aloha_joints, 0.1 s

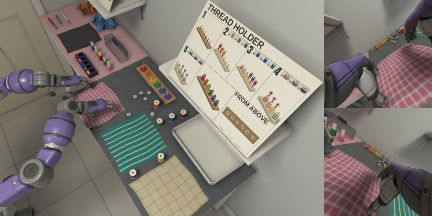R joints 142 7 -87 54 -120 67 -129, 792 0 43, 16 0 -99, 99 0 16, 89, tips 15 -6 125, 21 99 125, 4 99 126, -12 99 122. L joints 133 38 -70 81 55 -74 42, 751 185 50, 17 0 -99, -99 0 -17, 79, tips 15 0 124, 21 -94 125, 4 -94 125, -13 -94 122. Torso joints 129. Base. Camera 656 -731 1081, 32 46 -83, 82 -57 0
[2.318, 0.661, -1.216, 1.419, 0.963, -1.292, 0.728, 0.83, 0.015, 0.000, 0.124, 0.021, -0.094, 0.125, 0.004, -0.094, 0.125, -0.013, -0.094, 0.122, 2.484, 0.125, -1.514, 0.934, -2.103, 1.175, -2.243, 0.93, 0.015, -0.006, 0.125, 0.021, 0.099, 0.125, 0.004, 0.099, 0.126, -0.012, 0.099, 0.122, 0.129, 0.000, 0.000, 0.000]

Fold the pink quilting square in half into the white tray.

[2.302, 0.655, -1.217, 1.412, 0.957, -1.280, 0.732, 0.83, 0.015, 0.000, 0.124, 0.021, -0.094, 0.125, 0.004, -0.095, 0.125, -0.013, -0.095, 0.122, 2.469, 0.116, -1.520, 0.917, -2.109, 1.159, -2.242, 0.94, 0.015, -0.006, 0.125, 0.021, 0.099, 0.125, 0.004, 0.099, 0.126, -0.012, 0.100, 0.122, 0.129, 0.000, 0.000, 0.000]
